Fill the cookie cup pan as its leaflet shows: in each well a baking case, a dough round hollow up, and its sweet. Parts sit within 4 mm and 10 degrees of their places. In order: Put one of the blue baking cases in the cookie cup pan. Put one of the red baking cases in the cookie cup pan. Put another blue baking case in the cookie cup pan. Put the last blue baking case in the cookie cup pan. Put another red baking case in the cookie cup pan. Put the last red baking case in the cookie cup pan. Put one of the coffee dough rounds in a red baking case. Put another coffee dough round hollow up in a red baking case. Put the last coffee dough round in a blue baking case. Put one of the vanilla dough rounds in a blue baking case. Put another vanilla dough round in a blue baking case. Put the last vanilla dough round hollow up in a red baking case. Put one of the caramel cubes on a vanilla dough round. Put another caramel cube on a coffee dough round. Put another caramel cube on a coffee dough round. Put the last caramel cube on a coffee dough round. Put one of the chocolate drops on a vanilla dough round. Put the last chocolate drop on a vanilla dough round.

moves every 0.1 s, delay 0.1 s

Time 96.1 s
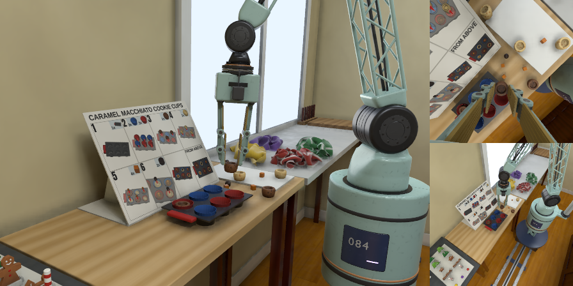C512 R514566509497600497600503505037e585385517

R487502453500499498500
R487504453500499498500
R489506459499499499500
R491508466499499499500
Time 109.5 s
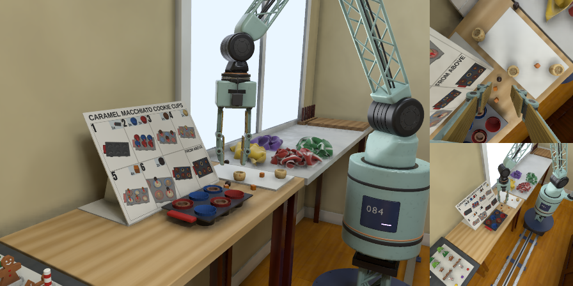C512 R520573540499600498600501507054e594399563

R515507527502500499500
R510509518
R505509509
R502507504
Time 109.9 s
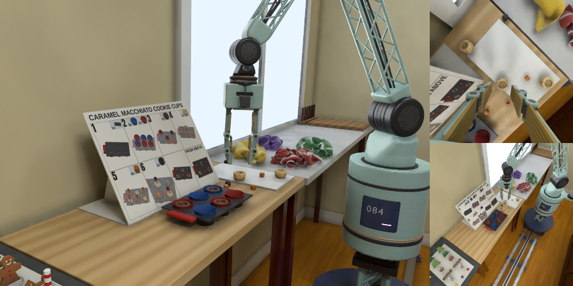C512 R524576549500600499600501507054e594398567

hold
hold
hold
R500509500
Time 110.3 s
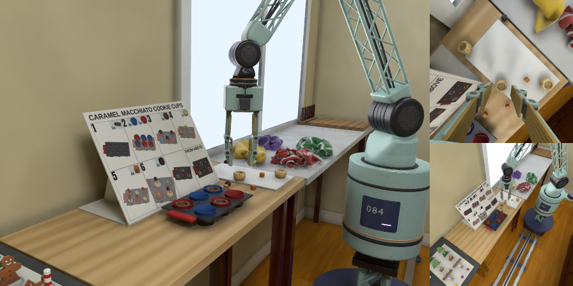C512 R524577549500600500600500507054e594398567

R500518499
R499519499
R500513500
R500507501
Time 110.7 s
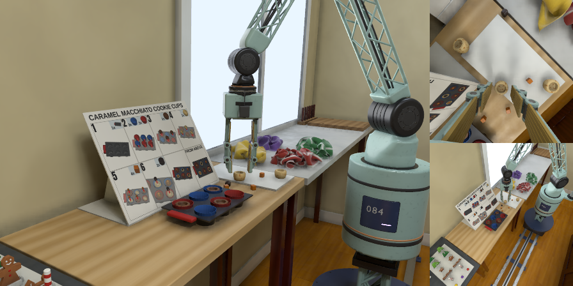C512 R524584549500600500600500507054e588401565

R500504500
hold
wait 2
R500500500500500500480
hold
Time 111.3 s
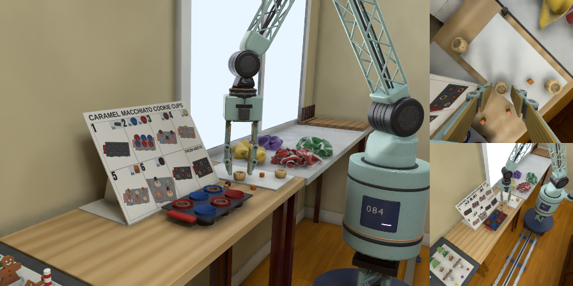C512 R524585549500600500600500507054e588402565

hold
hold
hold
hold
R500496500500500500494
